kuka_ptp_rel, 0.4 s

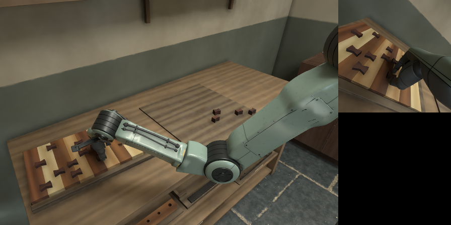R joints -34 29 84 -31 -86 46, 682 290 58, 7 -2 -100, 95 -30 7, 7, tips 19 37 149, 21 76 150, 8 50 86, -13 48 79. Torso joints 600. Base. Camera 89 557 649, 56 -61 -56, -74 -67 0

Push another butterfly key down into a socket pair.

PTP_REL {A1 -0.41, A2 -0.18, A3 1.88, A4 -0.13, A5 -1.64, A6 -0.55}
GRIP(7.4)
SET_middle({middle_x -0.9, middle_y 1.5, middle_z 2.2})
